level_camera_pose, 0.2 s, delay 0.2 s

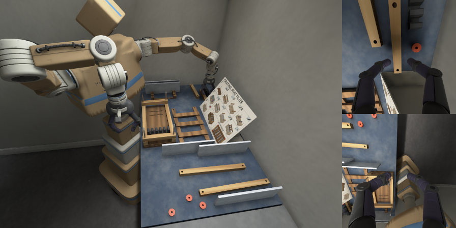R -171 470 419, 0 100 0, -99 0 -15, 36, tips 0 -27 146, 0 26 147. L 313 745 1078, 2 100 0, 99 -2 15, 37, tips 0 27 146, 0 -26 146. Base. Camera 821, 1 68 74, 100 -2 0
R457618355500600500401500485036t500500500i500500500 L578686519502600500599498515037t500500500i500500500 B500500500

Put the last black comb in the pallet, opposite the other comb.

Ri500499500 L580686541509600502598491516039t500501500i500499500
